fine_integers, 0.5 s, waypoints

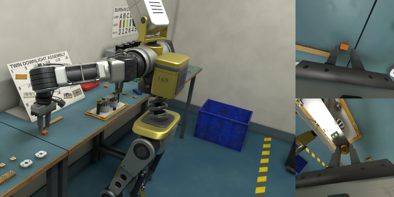R 307 -233 99, 0 0 -100, 93 -36 0, 25. L 401 278 43, 0 0 -100, -3 100 0, 34. Base. Camera -421 1150 713, 33 -86 -38, -90 -41 13
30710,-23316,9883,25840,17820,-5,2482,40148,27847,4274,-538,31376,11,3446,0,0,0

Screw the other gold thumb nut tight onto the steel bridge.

30757,-23306,9870,31383,404,16,0,40140,27861,4247,-540,31375,10,3445,-6,5,1
